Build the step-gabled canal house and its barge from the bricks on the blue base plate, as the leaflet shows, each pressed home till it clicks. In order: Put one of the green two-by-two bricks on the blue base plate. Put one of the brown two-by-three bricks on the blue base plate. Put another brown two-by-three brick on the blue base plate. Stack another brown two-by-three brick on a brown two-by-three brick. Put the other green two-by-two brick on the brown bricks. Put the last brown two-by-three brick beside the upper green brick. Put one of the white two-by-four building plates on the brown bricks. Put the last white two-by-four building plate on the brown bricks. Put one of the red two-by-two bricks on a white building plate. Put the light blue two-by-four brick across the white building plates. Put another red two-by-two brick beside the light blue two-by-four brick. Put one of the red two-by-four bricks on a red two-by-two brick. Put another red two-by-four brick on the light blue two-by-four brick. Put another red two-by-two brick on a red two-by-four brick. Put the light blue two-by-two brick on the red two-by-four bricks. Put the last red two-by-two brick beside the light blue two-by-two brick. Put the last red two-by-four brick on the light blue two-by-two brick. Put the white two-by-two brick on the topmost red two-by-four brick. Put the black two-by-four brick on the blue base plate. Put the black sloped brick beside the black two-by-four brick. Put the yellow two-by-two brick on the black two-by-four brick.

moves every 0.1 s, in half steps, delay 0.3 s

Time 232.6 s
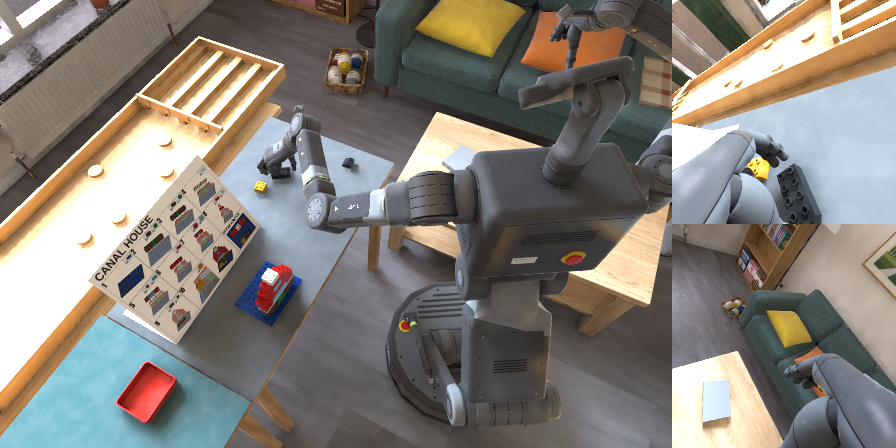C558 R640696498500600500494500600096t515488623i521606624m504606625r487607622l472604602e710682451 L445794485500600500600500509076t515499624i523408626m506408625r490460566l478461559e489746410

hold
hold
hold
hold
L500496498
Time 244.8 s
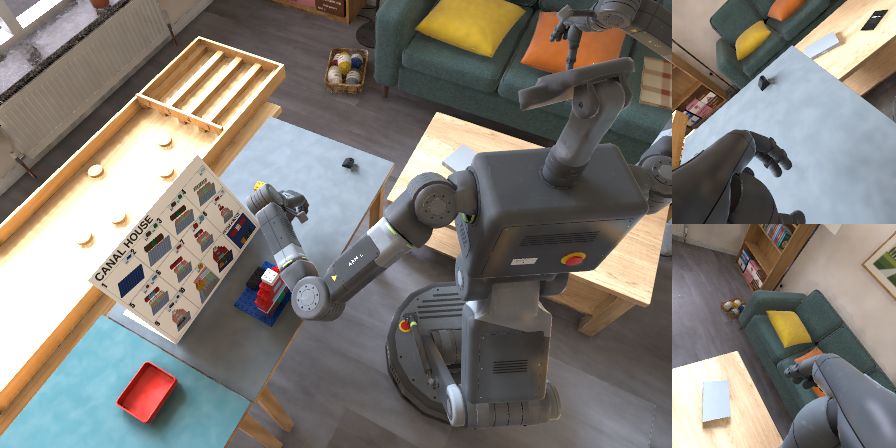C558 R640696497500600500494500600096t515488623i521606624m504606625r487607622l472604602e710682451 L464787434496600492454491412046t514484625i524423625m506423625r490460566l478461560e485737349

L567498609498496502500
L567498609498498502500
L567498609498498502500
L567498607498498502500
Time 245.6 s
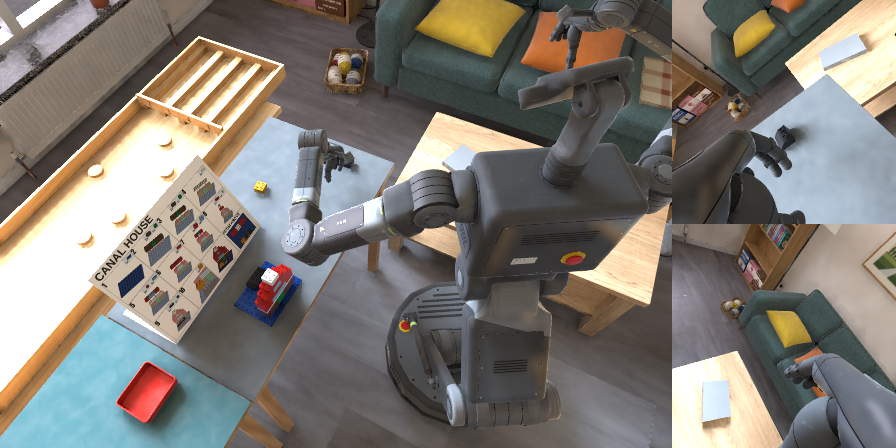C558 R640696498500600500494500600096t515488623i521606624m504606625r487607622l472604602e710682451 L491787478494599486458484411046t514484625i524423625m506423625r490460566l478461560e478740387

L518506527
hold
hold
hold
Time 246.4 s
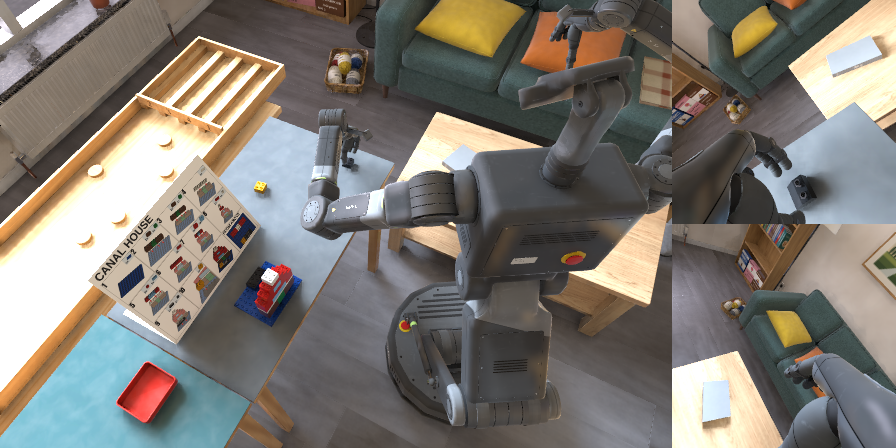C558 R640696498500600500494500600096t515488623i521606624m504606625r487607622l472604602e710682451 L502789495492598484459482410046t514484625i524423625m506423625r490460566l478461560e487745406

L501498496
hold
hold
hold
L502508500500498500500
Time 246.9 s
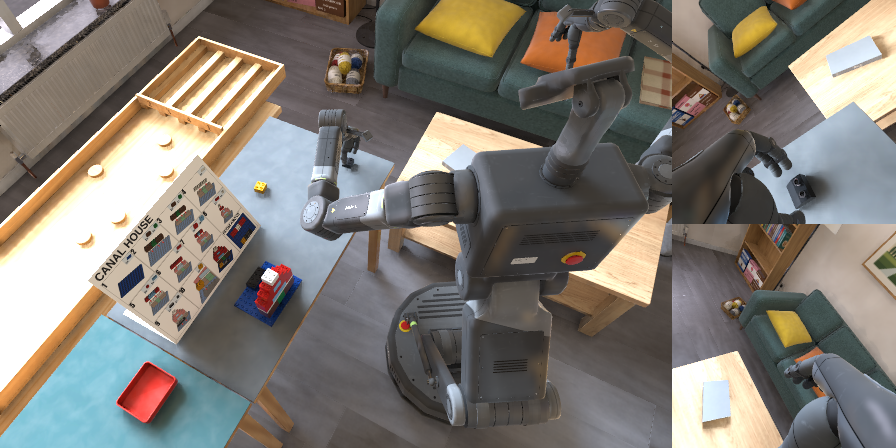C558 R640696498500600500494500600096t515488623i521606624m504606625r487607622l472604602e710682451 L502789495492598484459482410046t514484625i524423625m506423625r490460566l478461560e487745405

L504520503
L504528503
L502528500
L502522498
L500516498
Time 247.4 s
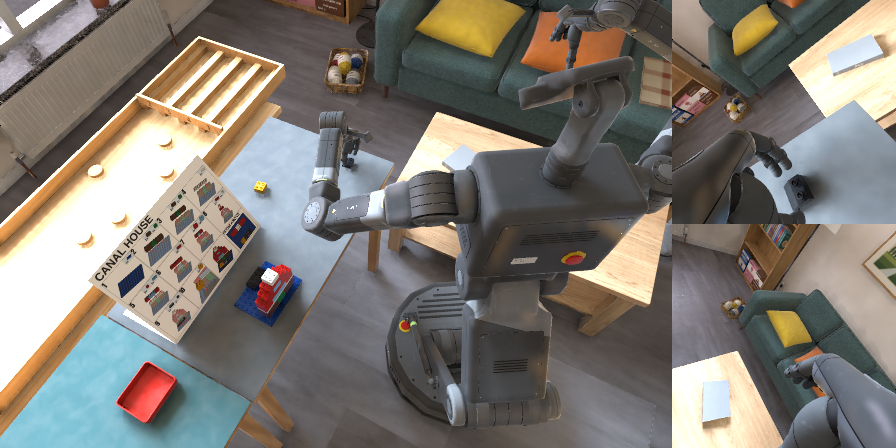C558 R640696498500600500494500600096t515488623i521606624m504606625r487607622l472604602e710682451 L502792495493598484460482410046t514484625i524423625m506423625r490460566l478461560e487746406

L500508498
hold
hold
hold
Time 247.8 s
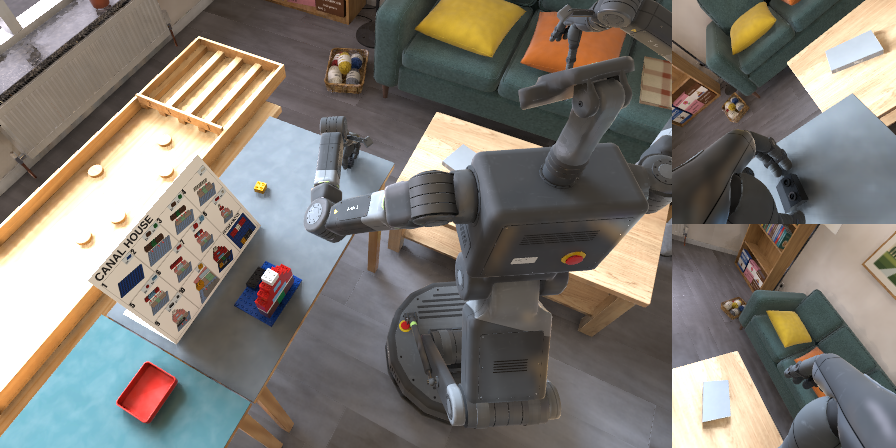C558 R640696498500600500494500600096t515488623i521606624m504606625r487607622l472604602e710682451 L502796495493598484460482410046t514484625i524423625m506423625r490460566l478461560e489748405

L500500498t501493500i500505500m500506500
L500498498t501488500i500511500m500511500
Lt500487500i500512500m500512500
Lt500496499i500501500m500502499
Lt501483495i499506498m500506497r500500498l500500498
L500494498t504467487i498513495m500513493r500500497l501500497
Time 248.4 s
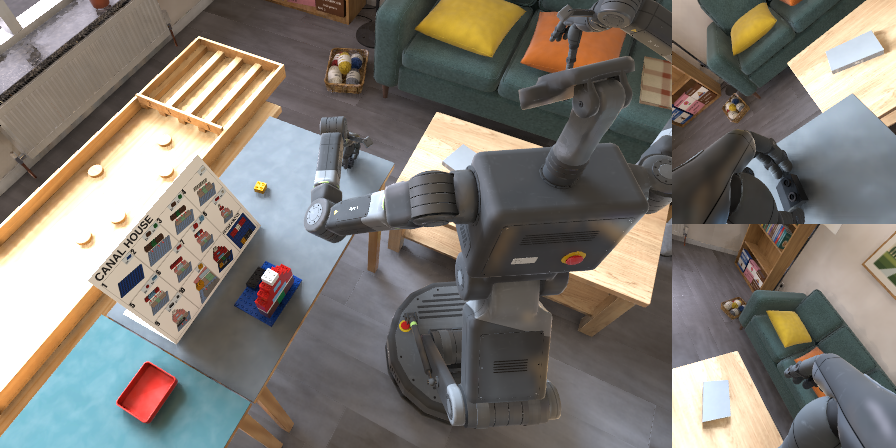C558 R640696498500600500494500600096t515488623i521606624m504606625r487607622l472604602e710682451 L502797495493598484460482410036t515478625i524427625m506428625r490460566l478461560e489748405

L500474498t505460482i497520493m499520491
L500450498t504463483r500500497l501499497
L494424489500496500500t504462483i498522493m499521491r500500497
L484414471500490500500l501500498
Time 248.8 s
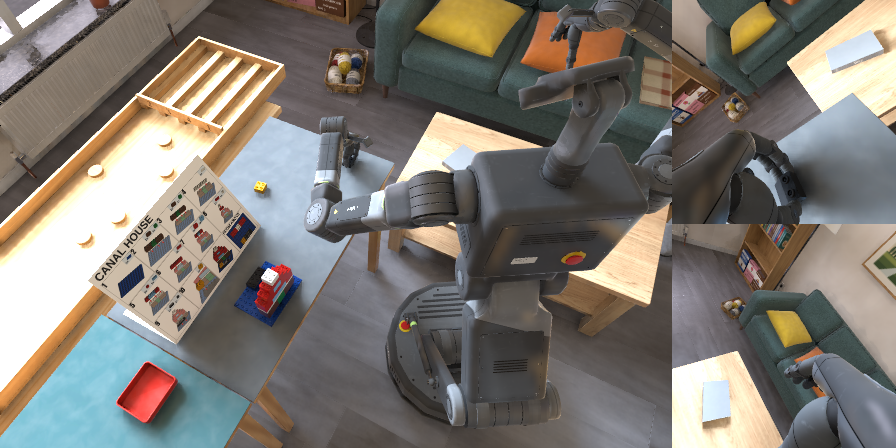C558 R640696498500600500494500600096t515488623i521606624m504606625r487607622l472604602e710682451 L502796495493598484460482410027t515473624i524431625m506431625r490460565l478461558e489748405

L463432438500480500500r500500497l500500498e462474440
L445464407500472498500e460474403
L435488390498466498500t504463483i497520493m499520492r500500497l500500498e463472381
L432496387498464500500t504464484i497519494m499519492r500499497l500499498e471470377
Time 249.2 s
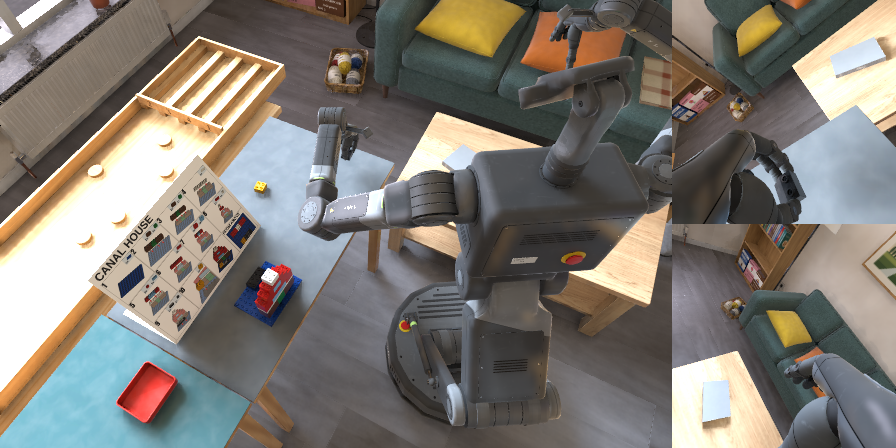C558 R640696498500600500494500600096t515488623i521606624m504606625r487607622l472604602e710682451 L501783493493598484463482409026t515472624i524431625m506431625r490460561l479460555e484743404

L433498391498462500500e491480379
L433498391500460500500t504466485i497518494e511492382
L433498389498458500500m499518493r499499499l500499499e530508389
L432502387498456502500t504467486
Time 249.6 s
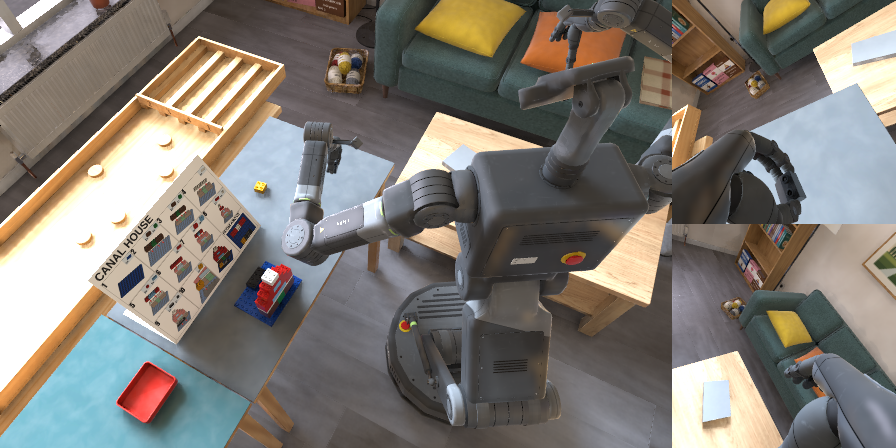C558 R640696498500600500494500600096t515488623i521606624m504606625r487607622l472604602e710682451 L488779472497599483484483403026t515472624i524432625m507431625r491460558l479460553e477738381

L431502389498454502500r499499499l500499499
L430502387498454500500
L432500387498454500500
L432500387498454500500r500498499
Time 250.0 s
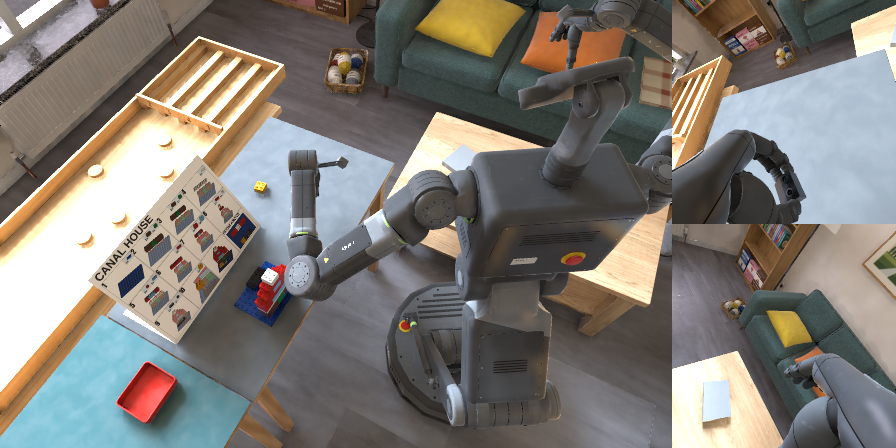C558 R640696498500600500494500600096t515488623i521606624m504606625r487607622l472604602e710682451 L474778450503599484513484402026t515472624i523431625m506431625r490459557l478459551e482739358

L431502389498454500500
L432502387496454499500
L430502387496456501500
L431500389498460502500
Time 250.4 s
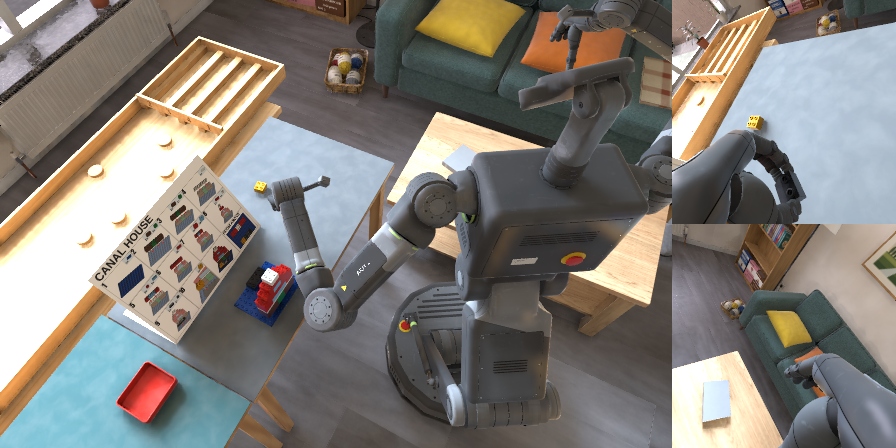C558 R640696497500600500494500600096t515488623i521606624m504606625r487607622l472604602e710682451 L460778427508599486544484412026t515472624i523431625m506431625r490458556l478458551e494741342

L431500389500460500500
L435502392500462500500
L438508398498468502500
L446518409498472502500
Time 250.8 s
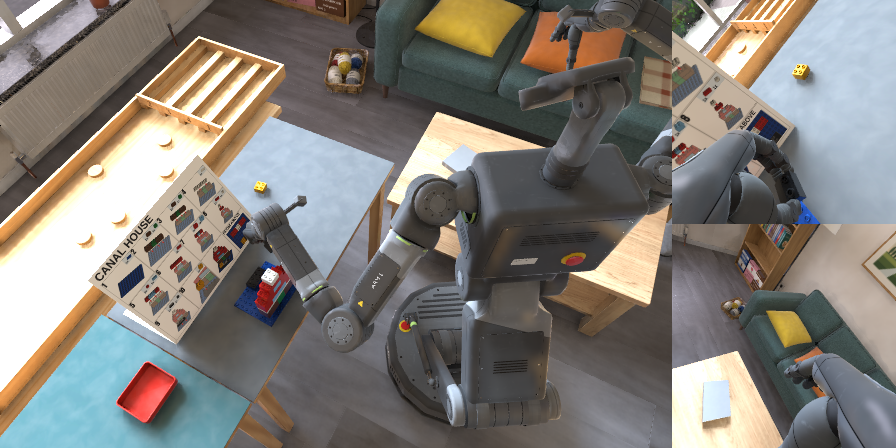C558 R640696497500600500494500600096t515488623i521606624m504606625r487607622l472604602e710682451 L446778404512598488569483429026t515472624i523431625m506431625r490457556l478458551e503742332

L463532438498482500500
L481542467498490500500
L494534489
L500522498500498502500
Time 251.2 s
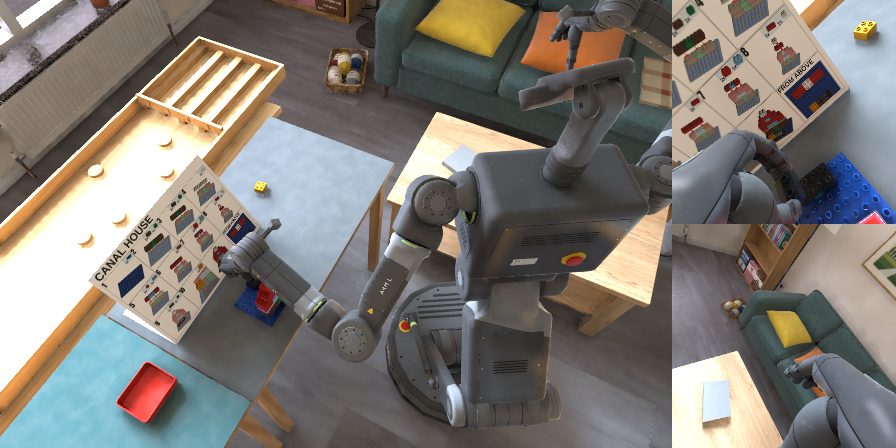C558 R640696497500600500494500600096t515488623i521606624m504606625r487607622l472604602e710682451 L433780383515598491583483448026t515472624i523431625m506431625r490457556l478458551e507741328

L502508502
hold
hold
hold
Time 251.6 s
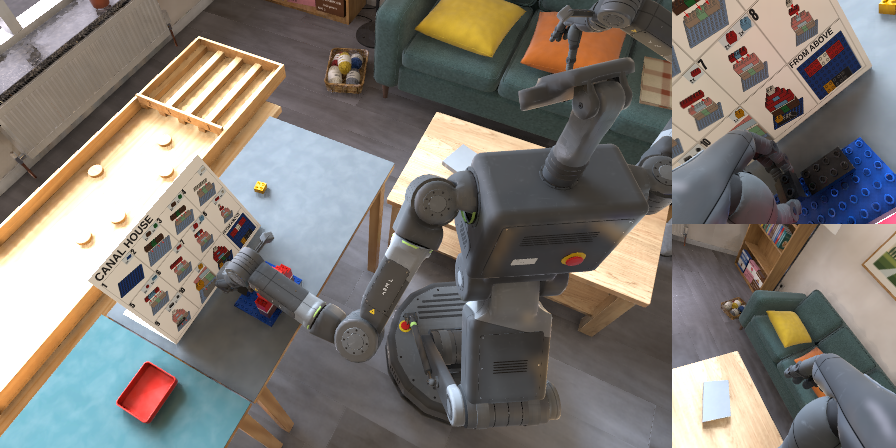C558 R640696497500600500494500600096t515488623i521606624m504606625r487607622l472604602e710682451 L430787378516598492586482452026t515472624i523431625m506431625r490457556l478458551e508743329

hold
L501496504
L501496506
hold
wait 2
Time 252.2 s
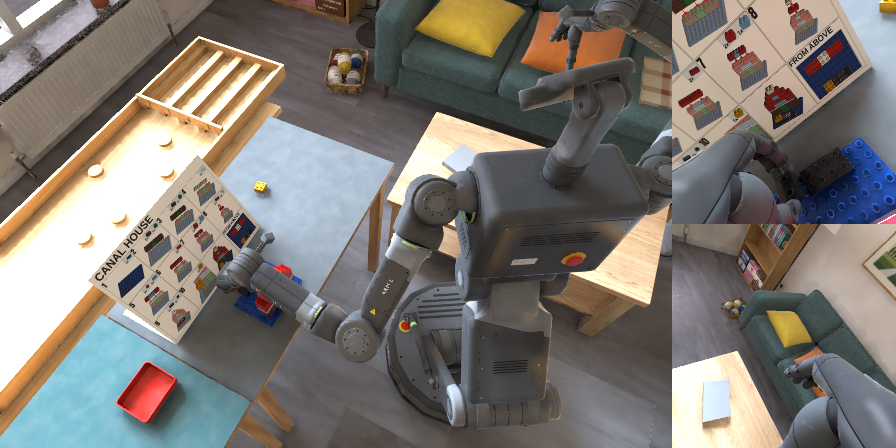C558 R640696497500600500494500600096t515488623i521606624m504606625r487607622l472604602e710682451 L430788378515598492586483452026t515472624i523431625m506431625r490457556l478458551e509743329

L502500500503500505500
L503502496507502509500
L505510497507502507500
L504518501
L501520504
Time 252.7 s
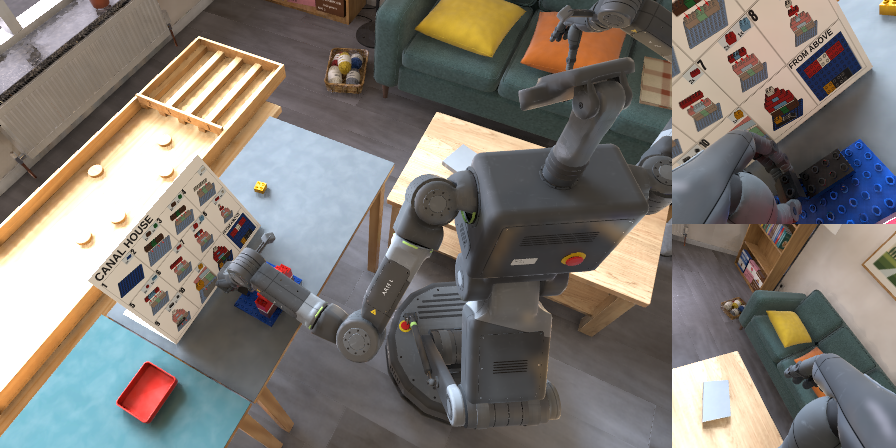C558 R640696497500600500494500600096t515488623i521606624m504606625r487607622l472604602e710682451 L430788379513599493586485452026t515472624i523431625m506431625r490457556l478458551e509743329

L501518504
L502514502
L502510500
L502506500
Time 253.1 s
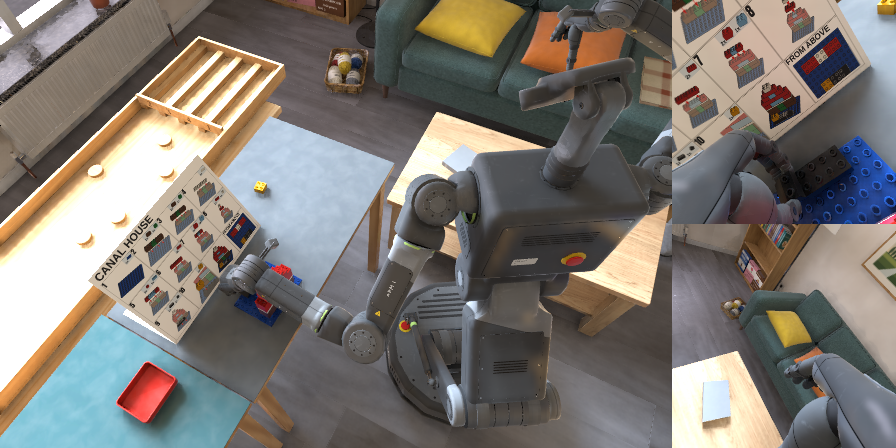C558 R640696497500600500494500600096t515488623i521606624m504606625r487607622l472604602e710682451 L430792379511599496586488450026t515472624i523431625m506431625r490457556l478458551e512745329

L502506502
hold
hold
hold
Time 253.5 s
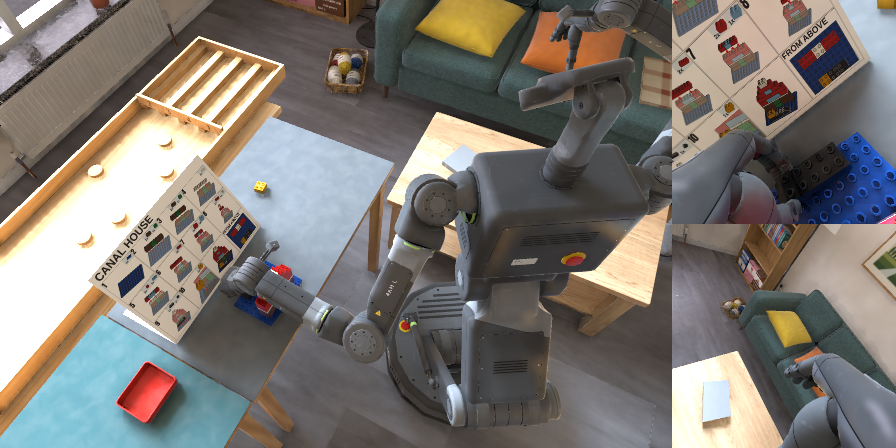C558 R640696497500600500494500600096t515488623i521606624m504606625r487607622l472604602e710682451 L430794378511599496586488451026t515472624i523431625m506431625r490457556l478458551e513746330

L502508502
L502514502
L502520502
L502524500t504465485
hold
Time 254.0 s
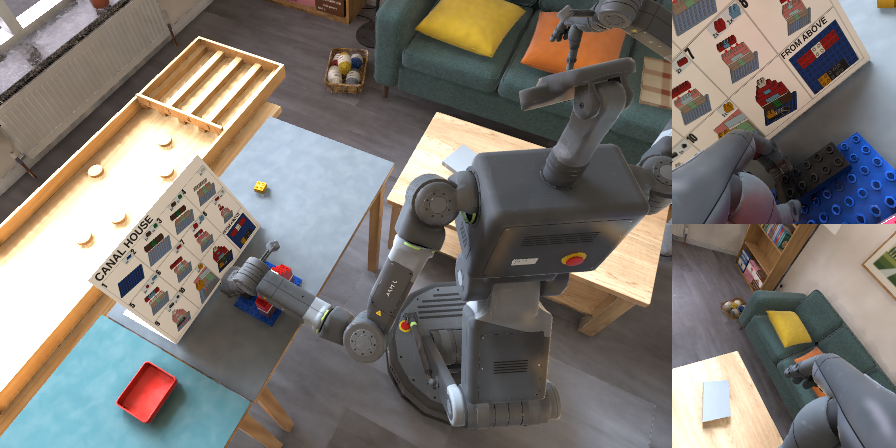C558 R640696497500600500494500600096t515488623i521606624m504606625r487607622l472604602e710682451 L430795379511599496586488451026t515472624i523432625m506432625r490457556l478458551e513747330

Lt505463484m499518493
L504512501t505462483i498518494
L504506501
L502504500
hold
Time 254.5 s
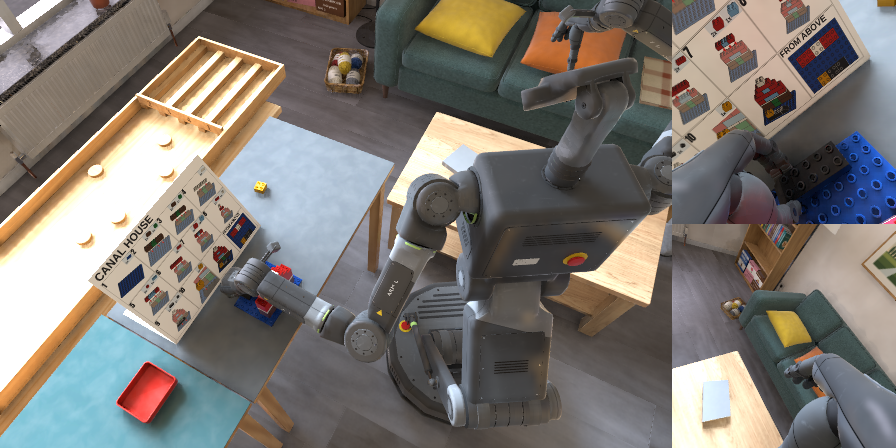C558 R641696497499600500494500600096t515488623i521606624m504606625r487607622l472604602e710682451 L430796379510599496586489451026t515473624i523432625m506432624r490457556l478458551e513747330

hold
L502508502
L502512502
L502518502
L502526502
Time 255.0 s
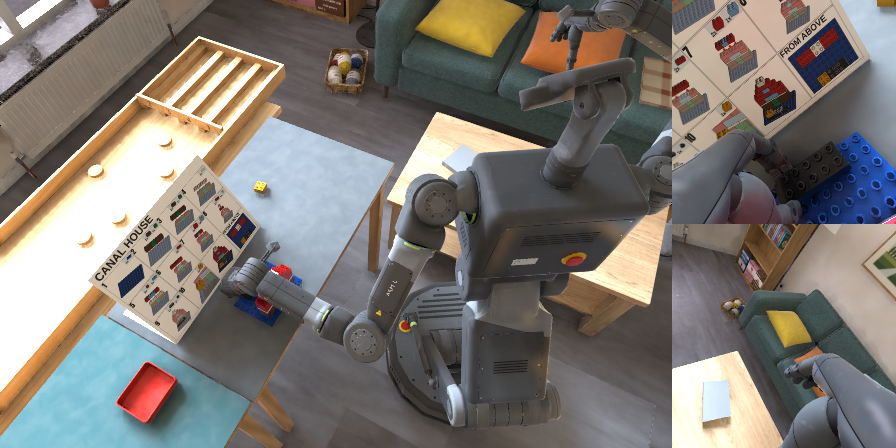C558 R640696497500600500494500600096t515488623i521606624m504606625r487607622l472604602e710682451 L430795379511599496586489451026t515473624i523432625m506432625r490457556l478458551e513747330

L502526502
hold
L502514500
L502504500
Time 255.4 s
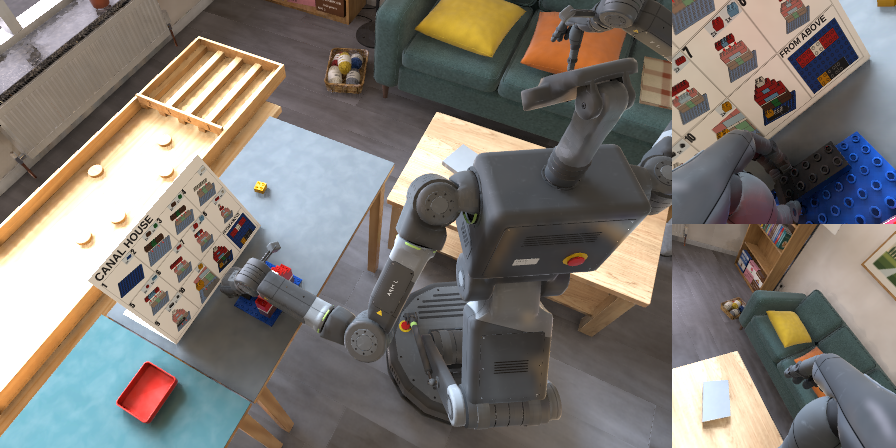C558 R641696497499600500494500600096t515488623i521606624m504606625r487607622l472604602e710682451 L430796379510599496586489451025t515473624i523433624m506433624r490457556l478458551e513747331

L502504500
hold
L504504503
hold
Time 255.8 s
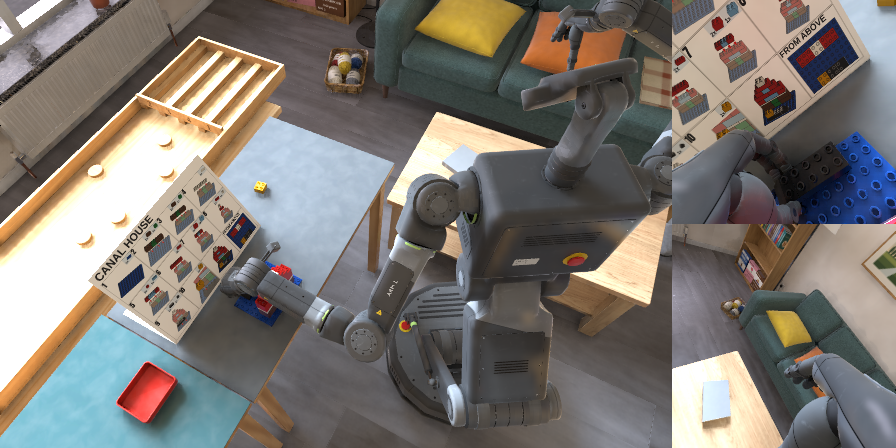C558 R640696497500600500494500600096t515488623i521606624m504606625r487607622l472604602e710682452 L430796379511599496586489451025t515473624i523433624m505433624r490457556l478458551e513747330

Lt503470489i499513496m500514495
L502502500t501490498i500505499m500505499
L502500500t500501500i500499500m500499500
Lt500501500i500499500
L502496500t500501500i500498500m500498500
L502478502t500502500i500498500m500498500
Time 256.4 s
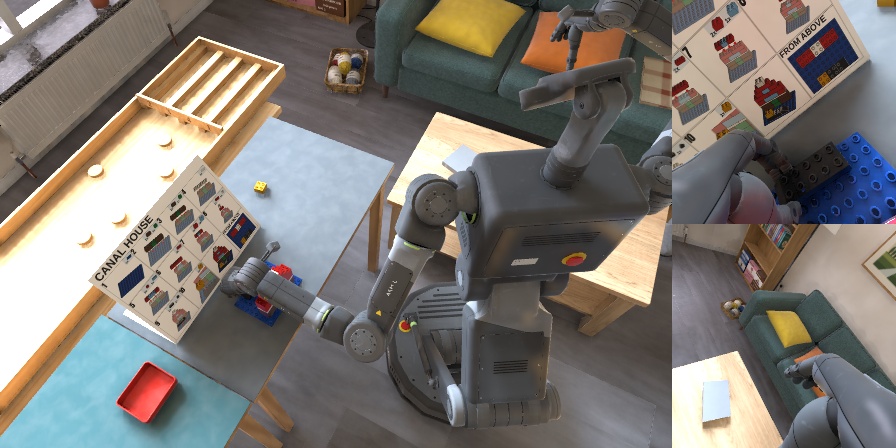C558 R640696497500600500494500600096t515488623i521606624m504606625r487607622l472604602e710682451 L430795379511599496586489451026t515474624i523432624m506432625r490457556l478458551e513747330

L501452504t500506500i500494500m500494500r500501501l500501501
L500420512t500508500i500492500m500493500r500501502
L501402520500498500500t500506500i500494500m500496500r500502506l501502505
L501390535t500502500i500499500r500501504l501501504
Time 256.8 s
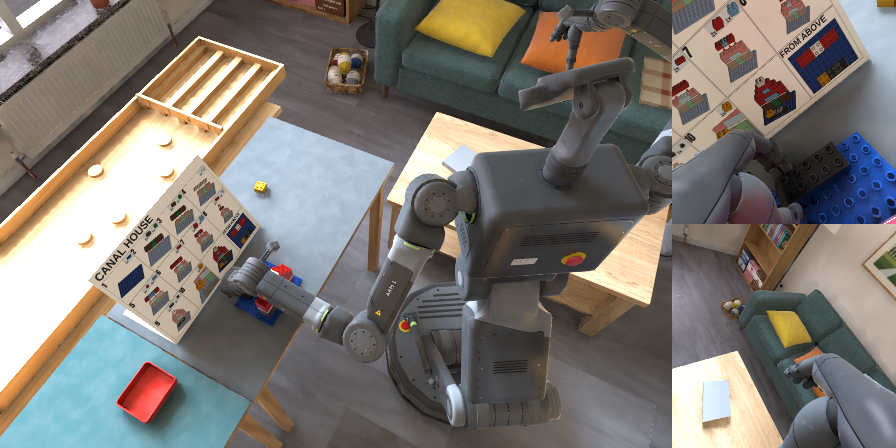C558 R640696497500600500494500600096t515488623i521606624m504606625r487607622l472604602e710682451 L430794379511599495586488451031t515476624i523430625m506430625r490457556l478458551e513746330

L500388553500498502500m501500500r500502507l501501506
L502398573500496502500r500501505
L501412591502494502500l500501504
L501430605502494502500r500500502l500500502
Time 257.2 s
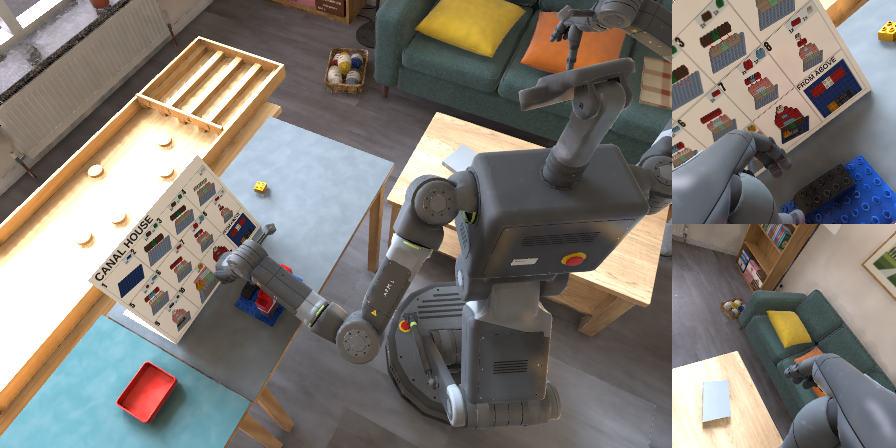C558 R640696497500600500494500600096t515488623i521606624m504606625r487607622l472604602e710682451 L430776382511599496587488451044t514483624i523423625m506424625r490459560l479460555e507741328

L501448615501494504500l500500501e429474554
L501464621501492504500e431472561
L500478623501492504500e434472567
L502490628501492504500e439474574
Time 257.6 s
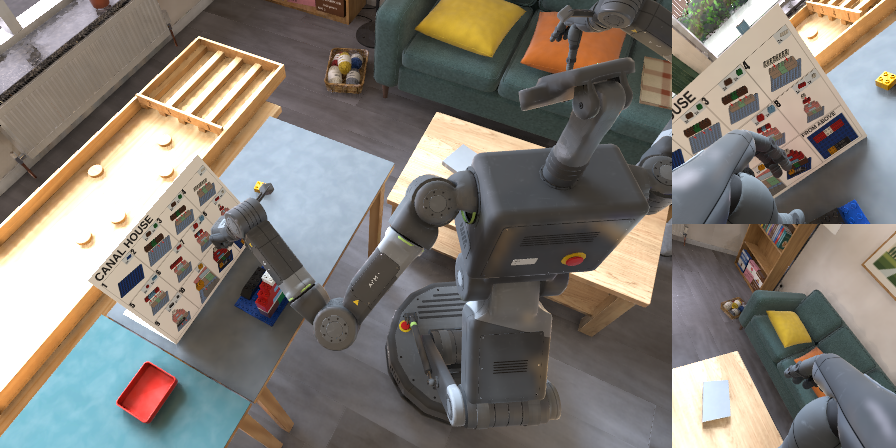C558 R640696497500600500494500600096t515488623i521606624m504606625r487607622l472604602e710682451 L430758400509600497588490454043t514482624i523424625m507424625r490460565l478461559e495736335

L502498628501492506500e442466578
L502508626501492506500e446458577
L504518626503492507500e448448581
L503534620503492505500e454442582
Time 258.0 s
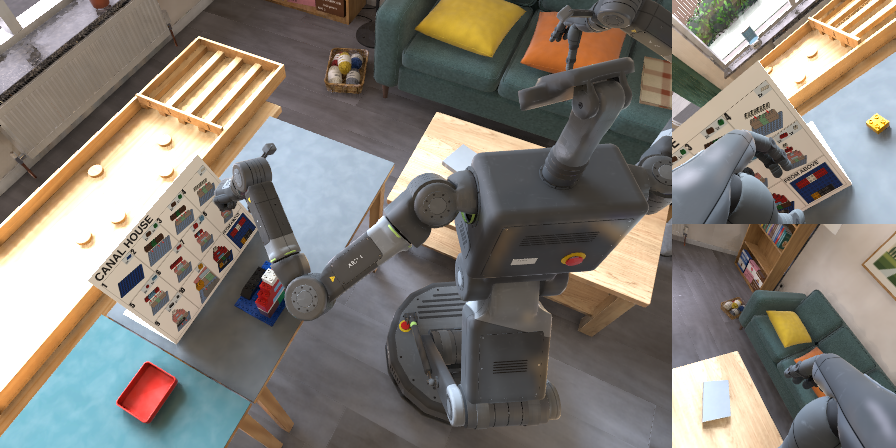C558 R640696497500600500494500600096t515488623i521606624m504606625r487607622l472604602e710682451 L430753425507600498591493459043t514482624i523424625m507424625r490460566l478461559e481730349

L502546613503494505500e456416582
L502550585501496504500e463398571
L502552559e472386569
L502552543502498500500e484368583
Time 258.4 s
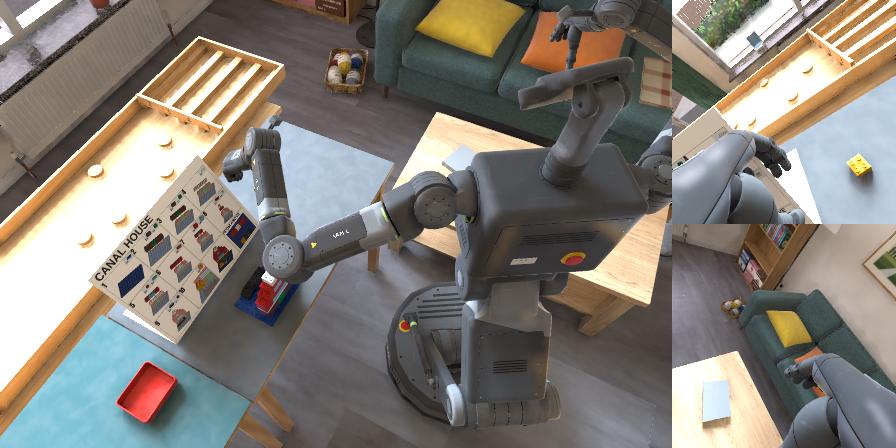C558 R640696498500600500494500600096t515488623i521606624m504606625r487607622l472604602e710682451 L430757451503600499594497465043t514482624i523424625m507424625r490460566l478461559e470719366

L501556536502496500500
L501568533e519394634
L504582527502498500500e525458621
L504578517
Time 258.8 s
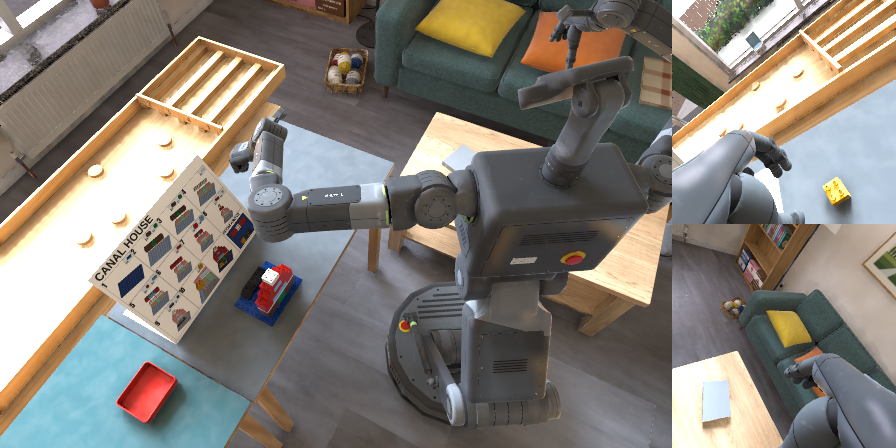C558 R640696498500600500494500600096t515488623i521606624m504606625r487607622l472604602e710682451 L429767464501600499594499467043t514482624i523424625m507424625r490460566l478461559e464695382

L503556507
L502528500
L502506498
hold
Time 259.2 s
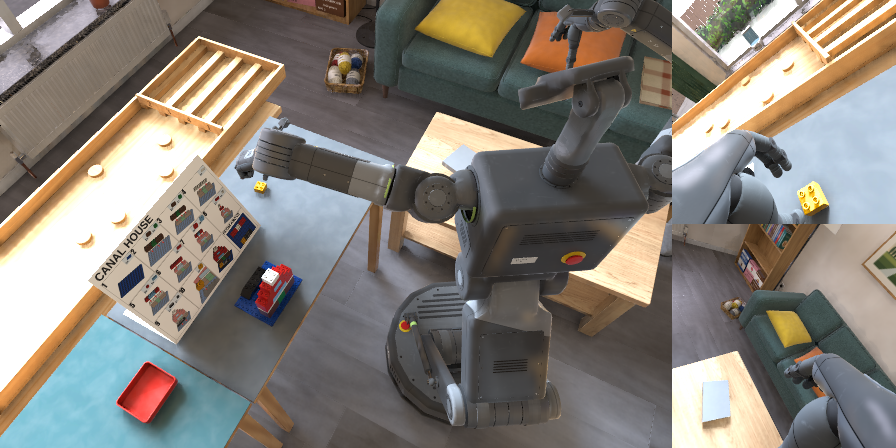C558 R640696498500600500494500600096t515488623i521606624m504606625r487607622l472604602e710682451 L430784471500600499595499469043t514482624i523424625m507424625r490460566l478461559e468682406

L502496498
L502500498
L500510498
L502518498500502500500e507502519
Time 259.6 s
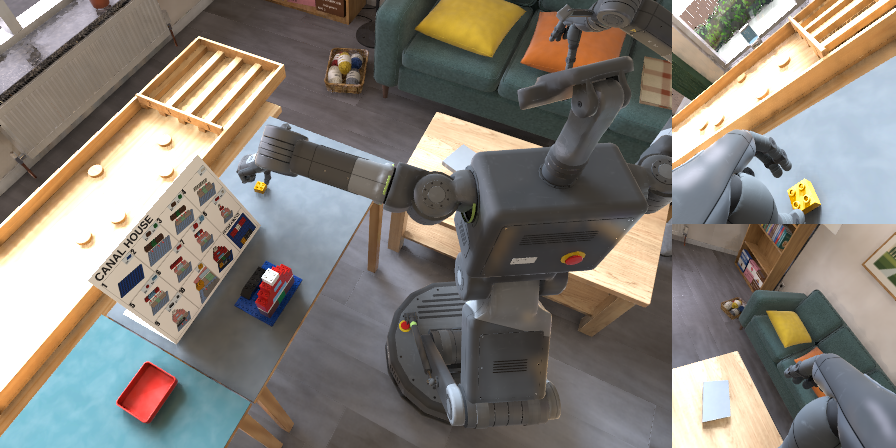C558 R640696498500600500494500600096t515488623i521606624m504606625r487607622l472604602e710682451 L430788471501600500595499469043t514482624i523424625m507424625r490460566l478461559e468684409

L504522499e518492543
L502514498e528480561
hold
hold
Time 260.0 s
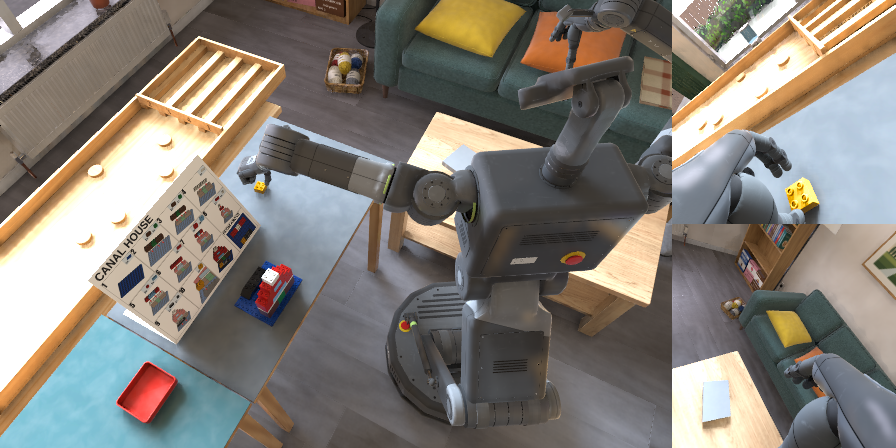C558 R640696498500600500494500600096t515488623i521606624m504606625r487607622l472604602e710682451 L430790471501600500595499468043t514482624i523424625m507424625r490460566l478461559e469684411

L501500496
hold
hold
hold
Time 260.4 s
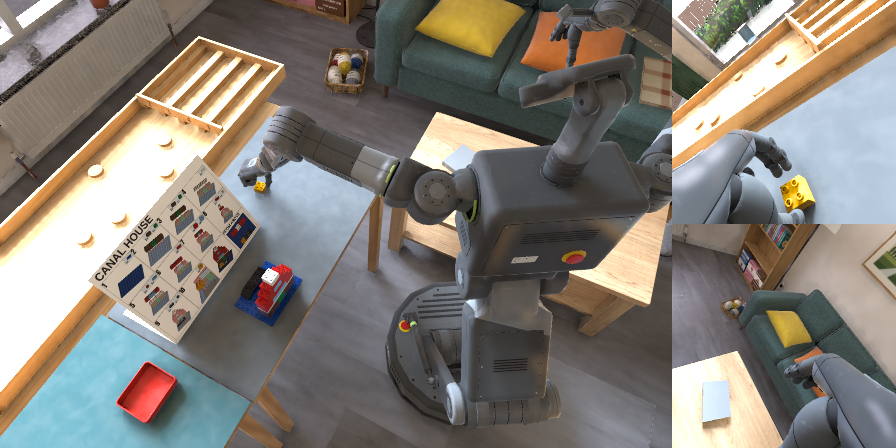C558 R640696498500600500494500600096t515488623i521606624m504606625r487607622l472604602e710681451 L430792471501600500595499468043t514482624i523424625m507424625r490460566l478461559e472682419

hold
L503496496
hold
L503496496
hold
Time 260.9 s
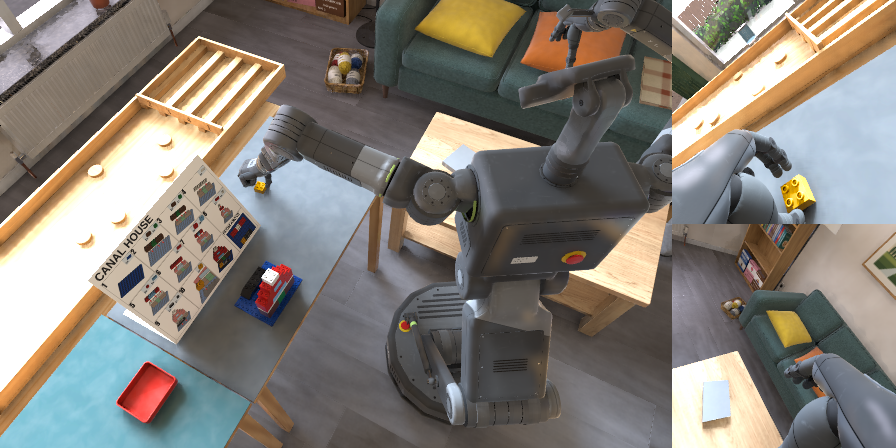C558 R640696498500600500494500600096t515488623i521606624m504606625r487607622l472604602e710681451 L429793471501600500595499468043t514482624i523424625m507424625r490460566l478461559e473682419

hold
Re498504502 Le498502498
R502504498e497512504 L502502498e489514478
R502514498e495526507 L500512498e482532469
R502520498e495532509 L500518498e482540469
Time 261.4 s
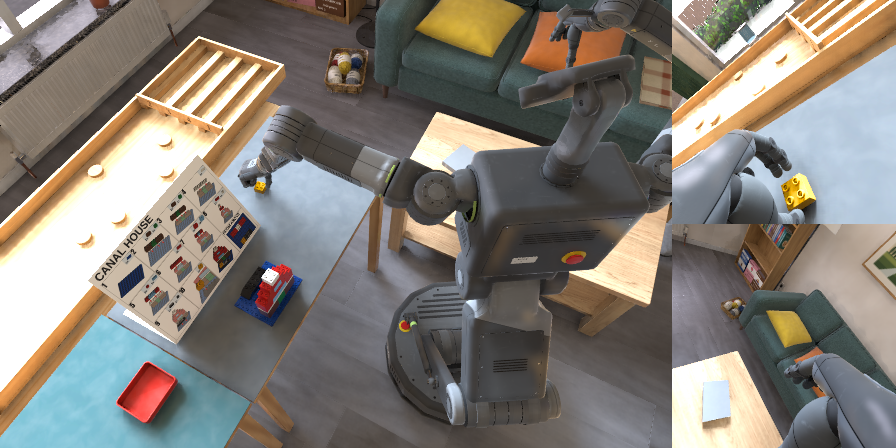C558 R640696498500600500494500600096t515488623i521606624m504606625r487607622l472604602e710681451 L430792470501600500595499468043t514482624i523424625m507424625r490460566l478461559e473682419

R502514498e497526508 L500512500e485532476
Re499516504
hold
hold
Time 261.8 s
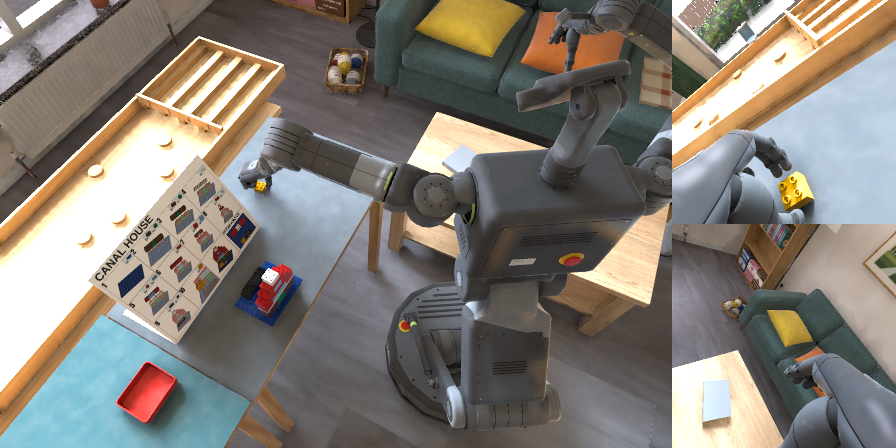C558 R640699498500600500494500600096t515488623i521606624m504606625r487607622l472604602e709686452 L429795470501600500595499468043t514482624i523424625m507424625r490460566l478461559e470687414

R502498498
L502498498
Lt501495500i500503500m500504500
L502496500500500502500t501490500i500509500m500510500
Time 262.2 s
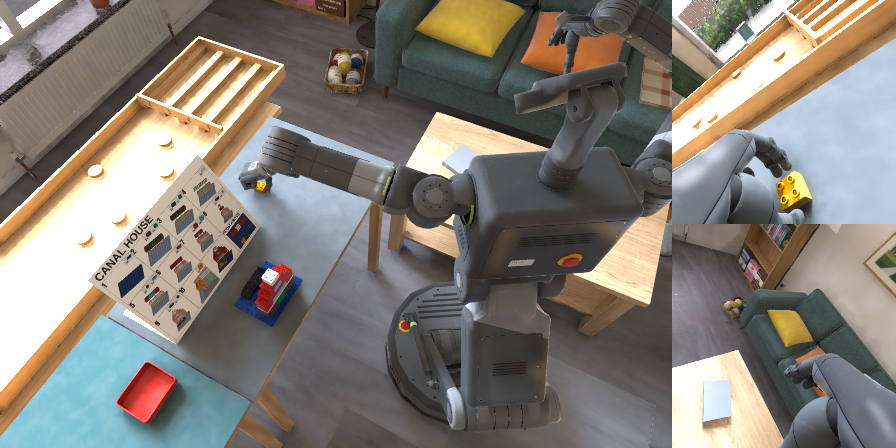C558 R640699498500600500494500600096t515488623i521606624m504606625r487607622l472604602e709688453 L430796470501600500595499468043t514482624i523424625m507424625r490460566l478461559e469689412

Lt500489500i500510500m500511500
Lt500491500i500510500m500506500
Lt500492498i500501500m499502499
Lt503475491i499508497m499509495r500500497l501500498
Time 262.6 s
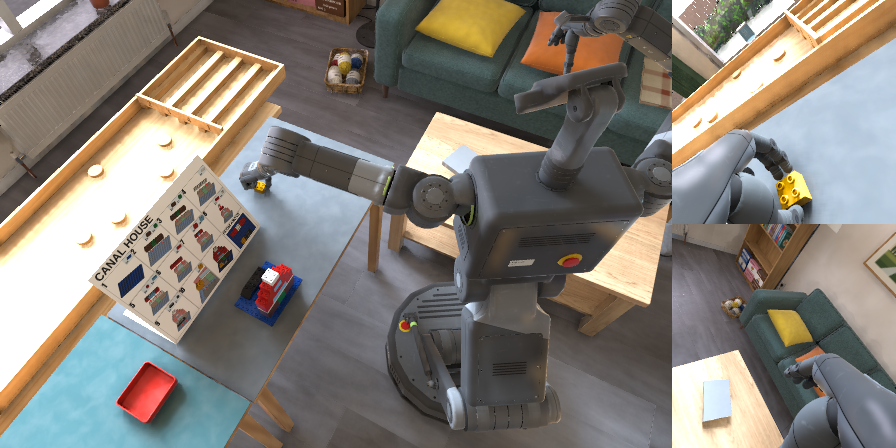C558 R640699498500600500494500600096t515488623i521606624m504606625r487607622l472604602e709687453 L429796470500600500595500468032t515476624i523429625m507430625r490460566l478461559e469689412

L502488498t505461482i498515494m499517492
L503466496t505462482i498519493m499519491r500500497l501500497
L501446492502504500500t504463483i497522493m499522491r500500497l501500497
L502438484500508500500e479494422
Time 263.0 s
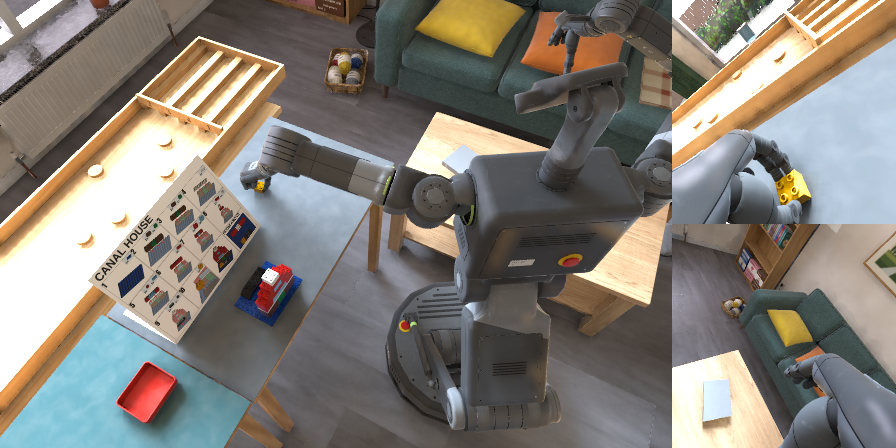C558 R640699498500600500494500600096t515488623i521606624m504606625r487607622l472604602e709687453 L430796471500600500595500468027t515473624i524431625m506431625r490460565l479461559e469689412

L503438478500512500500r500500497l500500498e476516398
L503442476500512500500m500520492r500500497l500500498e477558379
L507454477500516500500t504464484i499520494l500500498e489614369
L508464471500518500500e505638382
